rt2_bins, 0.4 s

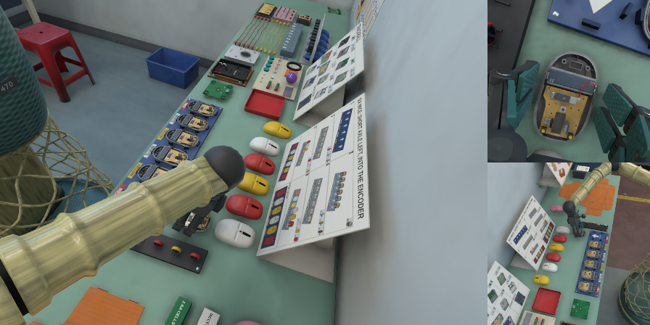R 694 -85 26, -31 0 -95, 1 100 0, 74. Camera 837 -395 632, -7 66 -75, 96 25 13

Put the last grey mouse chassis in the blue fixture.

0 128 128 128 128 128 128 125
